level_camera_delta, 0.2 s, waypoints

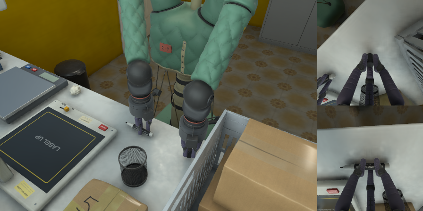R -57 650 606, 0 100 0, 100 0 -4, 24. L 102 638 489, -1 100 0, 76 1 -64, 16. Camera 666, 0 66 75, 100 0 0

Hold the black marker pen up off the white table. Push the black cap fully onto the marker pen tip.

R500480502499517498476 L499467501500500500484
